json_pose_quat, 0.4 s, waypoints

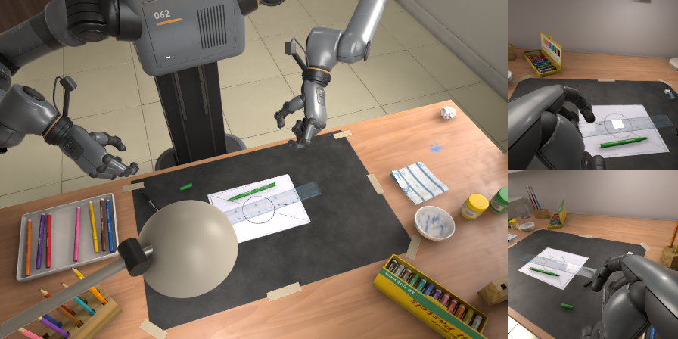R 362 -236 119, -16 65 -74, 99 11 -11, 28, tips 17 15 108, 27 77 109, 6 44 74, -13 40 66. L 436 109 120, -4 -66 -75, -99 -7 12, 28, tips 17 -16 108, 27 -77 109, 6 -43 74, -13 -40 66. Camera 950 -175 741, -57 23 -79, 38 92 -1
{"right": {"position": [0.362, -0.236, 0.119], "rotation": [0.299, -0.637, -0.683, -0.195], "gripper": 0.028, "thumb": [0.017, 0.015, 0.108], "index": [0.027, 0.077, 0.109], "middle": [0.006, 0.044, 0.074], "ring": [-0.013, 0.040, 0.066]}, "left": {"position": [0.436, 0.109, 0.120], "rotation": [0.281, 0.697, -0.622, 0.219], "gripper": 0.028, "thumb": [0.017, -0.016, 0.108], "index": [0.027, -0.077, 0.109], "middle": [0.006, -0.043, 0.074], "ring": [-0.013, -0.040, 0.066]}}

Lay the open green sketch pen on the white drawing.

{"done": true}
